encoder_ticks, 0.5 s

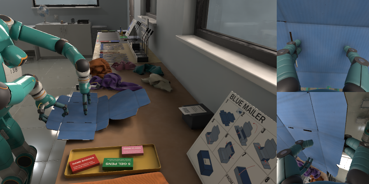R joints 55 54 -81 133 28 -73 -79, 332 -112 34, 38 19 -91, -92 8 -37, 47, tips 0 -32 130, 12 31 131, -12 34 132. L joints 71 26 -72 81 -112 82 -22, 454 23 26, 0 -1 -100, 0 -100 1, 116, tips 0 67 145, 12 -65 147, -12 -67 146. Torso joints 483. Base. Camera 584 -1135 576, 13 92 -38, 99 -14 0
2670,2662,1125,3563,2367,1213,1144,47,0,-32,130,12,31,131,-12,34,132,2855,2341,1234,2968,770,2983,1800,116,0,67,145,12,-65,147,-12,-67,146,483,0,0,2048

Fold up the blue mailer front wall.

2673,2662,1128,3564,2371,1212,1143,45,0,-32,130,12,31,130,-12,29,129,2841,2331,1224,2944,761,2964,1788,115,0,67,145,12,-66,147,-12,-65,147,482,0,0,2048
